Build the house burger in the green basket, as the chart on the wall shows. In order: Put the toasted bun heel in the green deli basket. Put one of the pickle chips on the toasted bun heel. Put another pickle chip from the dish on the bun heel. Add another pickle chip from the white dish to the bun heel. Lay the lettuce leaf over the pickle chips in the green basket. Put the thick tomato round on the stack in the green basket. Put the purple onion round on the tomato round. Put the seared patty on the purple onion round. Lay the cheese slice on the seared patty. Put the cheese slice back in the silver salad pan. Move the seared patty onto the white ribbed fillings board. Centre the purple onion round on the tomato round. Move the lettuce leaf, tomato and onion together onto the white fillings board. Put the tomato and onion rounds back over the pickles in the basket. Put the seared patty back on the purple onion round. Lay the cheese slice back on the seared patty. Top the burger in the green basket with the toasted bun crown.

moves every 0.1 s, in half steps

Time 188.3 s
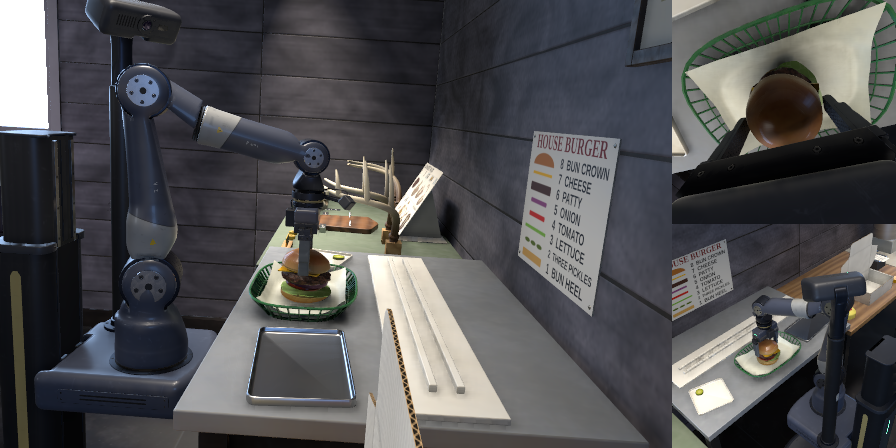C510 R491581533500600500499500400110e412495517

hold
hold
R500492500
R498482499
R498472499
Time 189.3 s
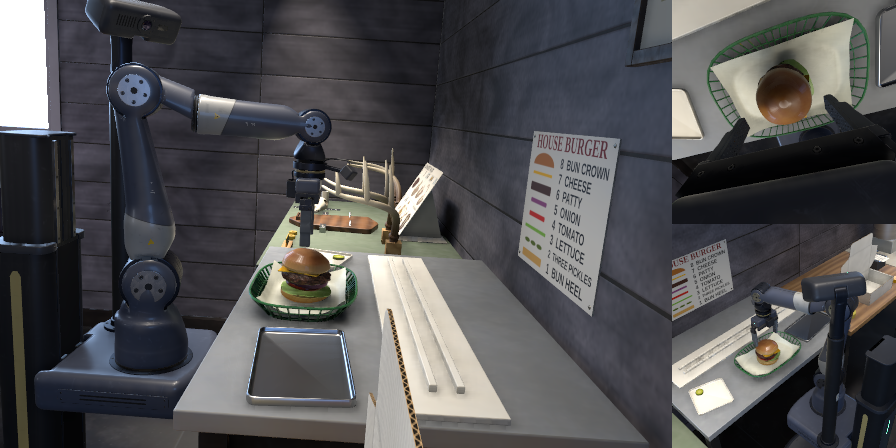C510 R491566533500600500499500400109e408495516

R529414499
R549430497
R555462499
R546490498
R527500498
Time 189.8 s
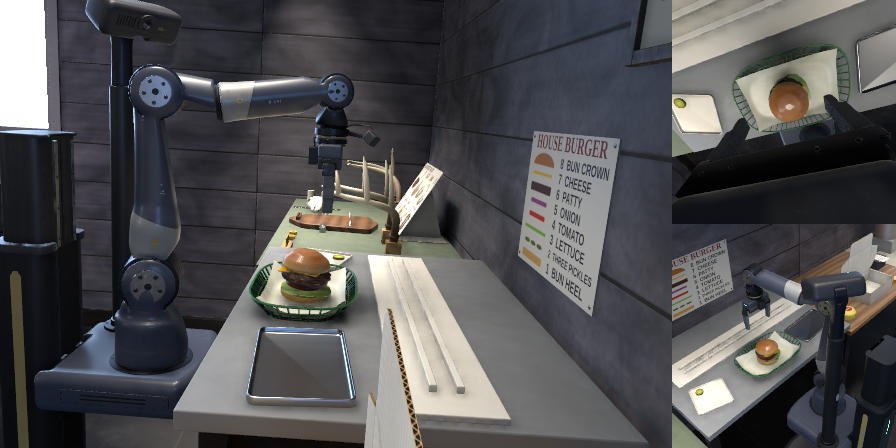C510 R502548533500600500499500400109e418495518

hold
R501500498
hold
hold
hold
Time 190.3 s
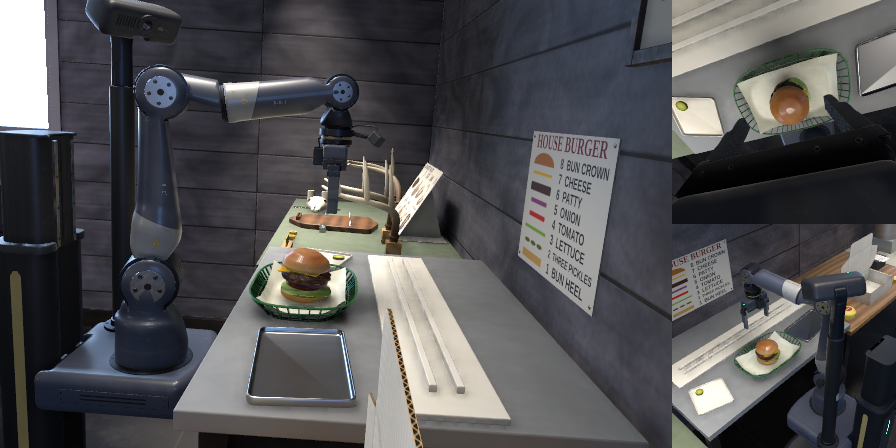C510 R503548533500600500499500400109e420495518

hold
hold
hold
hold
hold
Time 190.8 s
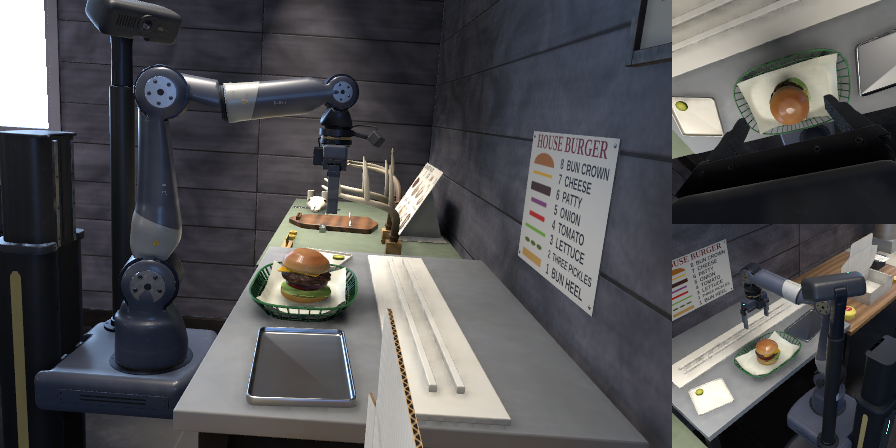C510 R503548533500600500499500400109e420495518

done
